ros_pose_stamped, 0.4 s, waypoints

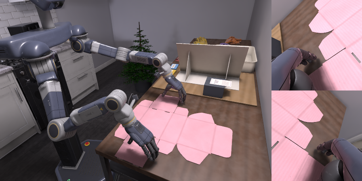R 553 -395 38, -13 5 -99, 93 -33 -14, 96, tips 15 -12 123, 21 106 124, 4 106 125, -13 107 122, -28 104 102. L 692 -11 37, -13 5 -99, -93 33 14, 96, tips 15 12 123, 21 -106 124, 4 -106 125, -13 -107 122, -28 -104 102. Base. Camera 640 -878 587, -16 86 -49, 99 14 -8
right_pose: {position: {x: 0.5531, y: -0.3947, z: 0.0377}, orientation: {x: -0.816, y: -0.574, z: 0.039, w: 0.058}}
right_gripper: {position: 0.0960}
right_thumb: {thumb_x: 0.0149, thumb_y: -0.0120, thumb_z: 0.1231}
right_index: {index_x: 0.0211, index_y: 0.1056, index_z: 0.1242}
right_middle: {middle_x: 0.0040, middle_y: 0.1063, middle_z: 0.1253}
right_ring: {ring_x: -0.0125, ring_y: 0.1067, ring_z: 0.1216}
right_little: {little_x: -0.0281, little_y: 0.1044, little_z: 0.1022}
left_pose: {position: {x: 0.6917, y: -0.0112, z: 0.0369}, orientation: {x: 0.575, y: -0.815, z: -0.059, w: 0.041}}
left_gripper: {position: 0.0960}
left_thumb: {thumb_x: 0.0150, thumb_y: 0.0120, thumb_z: 0.1231}
left_index: {index_x: 0.0211, index_y: -0.1057, index_z: 0.1242}
left_middle: {middle_x: 0.0040, middle_y: -0.1062, middle_z: 0.1253}
left_ring: {ring_x: -0.0125, ring_y: -0.1069, ring_z: 0.1216}
left_little: {little_x: -0.0282, little_y: -0.1044, little_z: 0.1022}
base: {forward: 0.0000, left: 0.0000, turn_left: 0.000}

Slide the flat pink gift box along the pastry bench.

right_pose: {position: {x: 0.5532, y: -0.3950, z: 0.0271}, orientation: {x: -0.816, y: -0.575, z: 0.039, w: 0.056}}
left_pose: {position: {x: 0.6911, y: -0.0110, z: 0.0272}, orientation: {x: 0.576, y: -0.815, z: -0.059, w: 0.042}}
base: {forward: 0.0001, left: -0.0002, turn_left: 0.000}
